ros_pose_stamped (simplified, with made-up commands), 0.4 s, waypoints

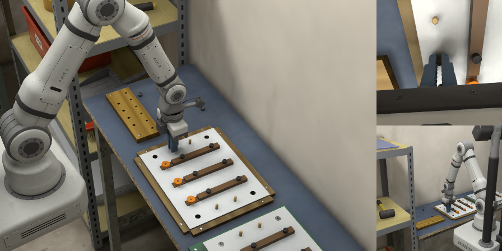R 470 -49 30, 0 0 -100, -8 -100 0, 7. Base. Camera -238 -1203 1344, 41 62 -67, 84 -55 0
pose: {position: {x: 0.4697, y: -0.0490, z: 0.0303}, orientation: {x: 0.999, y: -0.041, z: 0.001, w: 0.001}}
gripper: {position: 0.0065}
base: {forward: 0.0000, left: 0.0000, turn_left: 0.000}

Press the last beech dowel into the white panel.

pose: {position: {x: 0.4697, y: -0.0489, z: 0.0187}, orientation: {x: 0.999, y: -0.041, z: 0.000, w: 0.000}}
gripper: {position: 0.0004}
base: {forward: 0.0001, left: 0.0000, turn_left: 0.000}
